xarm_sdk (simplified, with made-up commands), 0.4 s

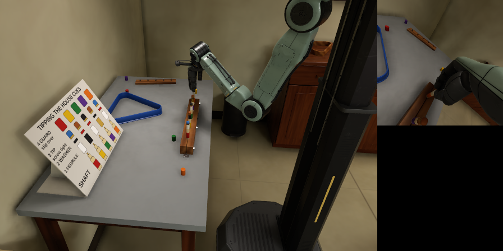R 457 -350 139, 0 0 -100, 11 -99 0, 5, tips 18 40 148, 29 59 147, 8 69 150, -14 52 68. Base. Camera 389 950 767, 6 -83 -55, -100 -7 1
arm.set_servo_cartesian([457.3, -349.7, 139.0, -179.9, 0.0, 6.4])
arm.set_gripper_position(37)
arm.move_thumb(18.3, 40.1, 147.7)
arm.move_index(28.7, 59.1, 146.7)
arm.move_middle(8.4, 69.3, 150.0)
arm.move_ring(-14.1, 51.9, 67.6)
base.move(0.0, 0.0, 0.0)

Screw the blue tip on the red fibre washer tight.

arm.set_servo_cartesian([457.0, -346.1, 139.2, -180.1, -0.3, 42.5])
arm.set_gripper_position(99)
arm.move_thumb(18.3, 37.1, 147.8)
arm.move_index(29.2, 66.1, 147.2)
arm.move_middle(8.4, 73.8, 150.0)
arm.move_ring(-14.2, 51.0, 69.7)
